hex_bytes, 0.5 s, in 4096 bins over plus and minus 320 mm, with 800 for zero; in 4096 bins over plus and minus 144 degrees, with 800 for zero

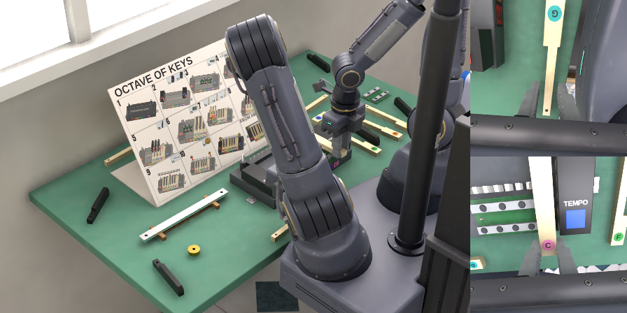R 242 1067 1483, -1 100 0, 71 0 70, 21. L 105 1097 1268, -1 100 0, 72 0 -69, 25. Base. Camera 1132, -1 59 81, 100 2 0

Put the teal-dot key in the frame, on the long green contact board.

7FB8018358007FE800E747FD8038617FD7FF801C66800800800
